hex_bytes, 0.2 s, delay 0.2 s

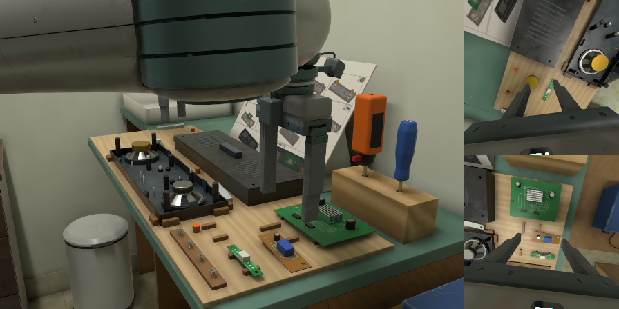R 85 273 621, 0 100 0, 44 0 -90, 106. L -168 273 1211, 0 100 -1, -54 -1 -84, 60. Base. Camera 1167, 0 31 95, 100 1 0

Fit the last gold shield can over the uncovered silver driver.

8008008008008008002C07FA7E78538058067FB876800800800
